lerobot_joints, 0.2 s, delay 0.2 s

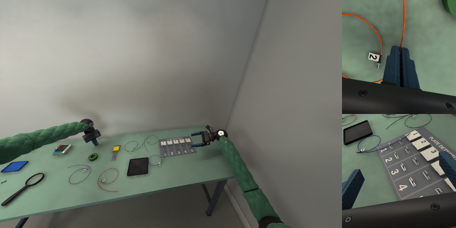R joints 14 27 0 97 -88 79 -64, 772 -287 127, 28 90 -34, 96 -29 0, 110. L joints 78 44 -101 60 -88 68 -121, 941 501 36, 1 0 -100, -67 74 -1, 2. Torso joints 825. Base. Camera 155 -13 757, 84 -14 -52, -16 -99 0
{"right_j1.pos": 14.1, "right_j2.pos": 26.7, "right_j3.pos": -0.1, "right_j4.pos": 96.8, "right_j5.pos": -88.3, "right_j6.pos": 78.6, "right_j7.pos": -64.2, "right_grip.pos": 100, "left_j1.pos": 78.2, "left_j2.pos": 44.5, "left_j3.pos": -101.5, "left_j4.pos": 60.3, "left_j5.pos": -87.7, "left_j6.pos": 67.8, "left_j7.pos": -121.5, "left_grip.pos": 1, "t1.pos": 824.8, "forward.pos": 0.0, "left.pos": 0.0, "turn_left.pos": 0.0}

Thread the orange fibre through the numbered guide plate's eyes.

{"right_j1.pos": 14.0, "right_j2.pos": 26.7, "right_j3.pos": -0.2, "right_j4.pos": 96.7, "right_j5.pos": -88.3, "right_j6.pos": 78.6, "right_j7.pos": -64.4, "right_grip.pos": 100, "left_j1.pos": 85.2, "left_j2.pos": 48.0, "left_j3.pos": -101.3, "left_j4.pos": 66.8, "left_j5.pos": -87.2, "left_j6.pos": 74.1, "left_j7.pos": -117.0, "left_grip.pos": 4, "t1.pos": 826.3, "forward.pos": 0.0, "left.pos": 0.0, "turn_left.pos": 0.0}
